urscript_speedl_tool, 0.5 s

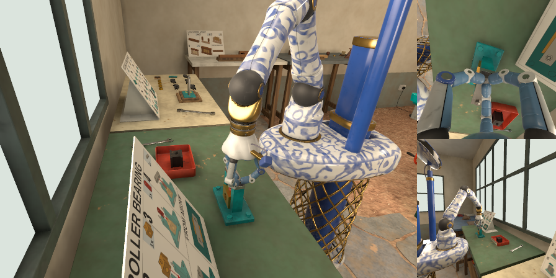R 87 404 537, 1 100 0, -100 1 2, 8, tips 0 -12 132, 10 6 131, -11 6 132. Base. Camera 508, 1 46 89, 100 -2 0

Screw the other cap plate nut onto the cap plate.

speedl(in_tool([0.001, 0.000, 0.000, 0.00, 0.00, 2.16]), a=5)
rq_move(255)
set_thumb([0.000, 0.000, 0.000])
set_index([0.000, 0.000, 0.000])
set_middle([0.000, 0.000, 0.000])
set_base([0.000, 0.000, 0.000])
